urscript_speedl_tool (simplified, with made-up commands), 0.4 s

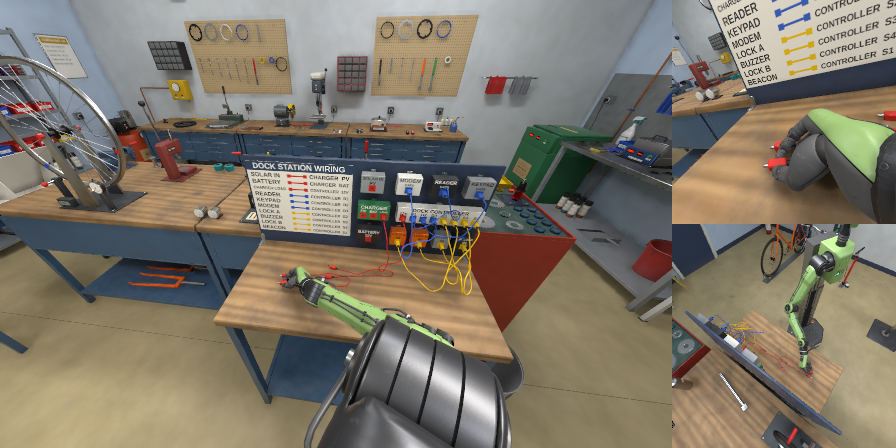R -196 691 577, -74 65 15, 16 -5 99, 0, tips 17 36 123, 22 58 124, 6 44 63, -10 42 56. Base. Head -60 36. Camera 702, 0 58 81, 100 0 0

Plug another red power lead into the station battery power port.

speedl(in_tool([0.013, 0.001, -0.010, -0.01, 0.00, 0.01]), a=5)
rq_move(255)
set_thumb([0.000, 0.002, -0.002])
set_index([0.000, 0.000, 0.000])
set_middle([0.000, 0.003, -0.001])
set_ring([0.000, 0.000, 0.000])
set_base([0.000, 0.000, 0.000])
set_head([0.00, 0.00])
